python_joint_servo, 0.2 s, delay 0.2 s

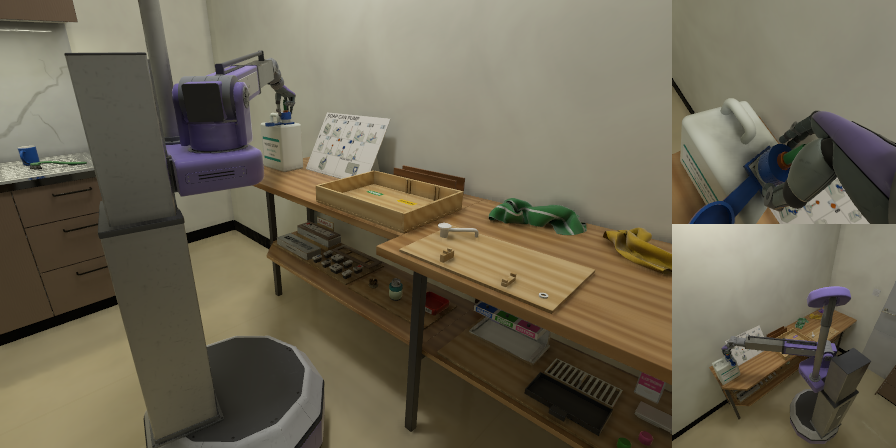R joints -58 96 274 -17 -63 30, 529 715 1060, 0 0 -100, 84 54 0, 61, tips 15 9 122, 24 85 123, 6 86 123, -8 31 74, -18 31 67. Torso joints 686. Base. Camera -176 -1100 1254, 44 82 -37, 88 -48 -2
arm.servo_j([-1.021, 1.672, 0.274, -0.301, -1.091, 0.517])
arm.gripper.move(0.061)
arm.move_thumb(0.015, 0.009, 0.122)
arm.move_index(0.024, 0.085, 0.123)
arm.move_middle(0.006, 0.086, 0.123)
arm.move_ring(-0.008, 0.031, 0.074)
arm.move_little(-0.018, 0.031, 0.067)
torso.move(0.686)
base.move(0.000, 0.000, 0.000)

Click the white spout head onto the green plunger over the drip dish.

arm.servo_j([-0.983, 1.727, 0.274, -0.118, -1.081, 0.199])
arm.move_thumb(0.014, 0.009, 0.122)
arm.move_index(0.023, 0.085, 0.123)
arm.move_ring(-0.008, 0.032, 0.077)
arm.move_little(-0.018, 0.032, 0.070)
